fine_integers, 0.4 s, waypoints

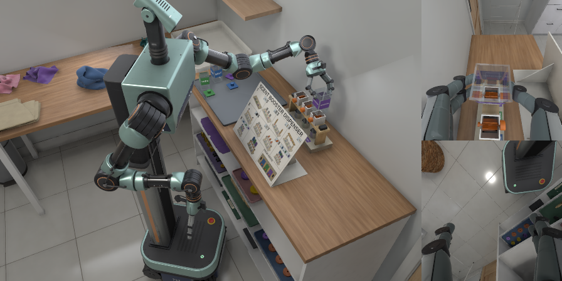R 206 -279 40, 0 -11 -99, 9 99 -11, 126, tips 0 -75 146, 12 74 147, -12 74 147. L 661 324 288, 38 -60 -71, -85 -52 -1, 50, tips 0 34 145, 12 -34 147, -12 -33 147. Base. Camera 510 -1037 1315, -19 68 -71, 97 22 -6
20593,-27935,4012,1358,31247,-1756,12610,0,-7490,14558,1151,7366,14673,-1152,7366,14673,66145,32367,28767,22745,-12798,9482,4994,0,3357,14517,1151,-3353,14660,-1151,-3342,14660,0,0,0

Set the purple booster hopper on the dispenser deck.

20542,-27920,4079,1359,31244,-1758,12610,0,-7487,14560,1152,7361,14675,-1151,7361,14675,65950,32323,28367,22747,-12810,9490,3545,0,893,13826,1152,-1381,14243,-1151,-1368,14235,-45,46,0
